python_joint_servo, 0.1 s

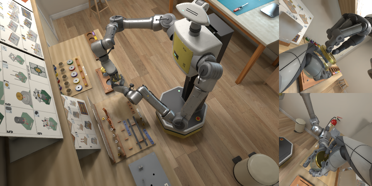R joints 70 52 -47 109 108 -76 -27, 581 -86 1081, -3 0 -100, -11 99 0, 17, tips 16 28 122, 17 74 123, 7 47 80, -11 44 71. L joints 31 22 -42 114 51 -30 79, 571 -127 1030, -26 -96 -9, -96 26 0, 21, tips 14 -22 134, 25 -65 130, 3 -52 129, -12 -58 127. Torso joints 727. Base. Camera 652 682 2061, -14 -50 -85, -91 40 -8
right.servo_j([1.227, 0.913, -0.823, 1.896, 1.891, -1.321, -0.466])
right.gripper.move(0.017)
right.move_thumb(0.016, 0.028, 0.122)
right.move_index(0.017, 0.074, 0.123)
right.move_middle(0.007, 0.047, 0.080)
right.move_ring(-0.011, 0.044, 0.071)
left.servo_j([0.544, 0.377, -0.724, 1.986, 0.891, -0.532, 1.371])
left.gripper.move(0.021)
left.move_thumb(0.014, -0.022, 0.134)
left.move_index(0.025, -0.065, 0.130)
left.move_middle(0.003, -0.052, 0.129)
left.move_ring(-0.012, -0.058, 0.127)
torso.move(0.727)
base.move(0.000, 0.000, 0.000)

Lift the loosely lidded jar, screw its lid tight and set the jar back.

right.servo_j([1.215, 0.911, -0.828, 1.900, 1.879, -1.313, -0.468])
right.move_thumb(0.015, 0.027, 0.122)
right.move_middle(0.007, 0.047, 0.081)
right.move_ring(-0.011, 0.043, 0.071)
left.servo_j([0.545, 0.377, -0.725, 1.986, 0.890, -0.533, 1.372])
left.gripper.move(0.006)
left.move_thumb(0.018, -0.050, 0.130)
left.move_index(0.024, -0.057, 0.128)
left.move_middle(0.005, -0.044, 0.124)
left.move_ring(-0.011, -0.051, 0.124)
